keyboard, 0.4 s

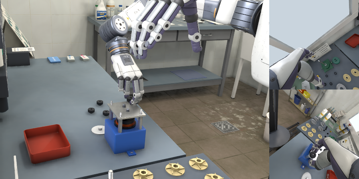R 10 368 826, 0 100 0, 52 0 -86, 31, tips 15 24 125, 24 70 125, 6 70 125, -10 40 66, -22 39 59. L 64 115 476, 0 100 0, 92 0 40, 96, tips 15 12 123, 21 -106 124, 4 -106 125, -13 -107 122, -28 -104 102. Base. Camera 505, 2 38 92, 100 -6 0

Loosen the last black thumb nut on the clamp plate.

R> q1 x11 thumb 0 7 0 index 0 -5 0 middle 0 -5 0
